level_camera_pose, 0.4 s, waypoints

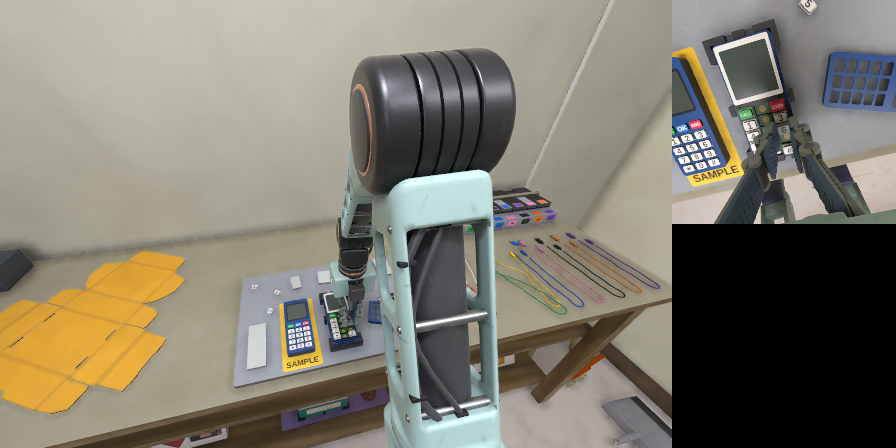R 36 597 424, 0 100 0, 98 0 21, 15. Base. Camera 659, 0 57 82, 100 0 0
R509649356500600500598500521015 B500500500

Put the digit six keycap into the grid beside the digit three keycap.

R509650356500600500598500521030
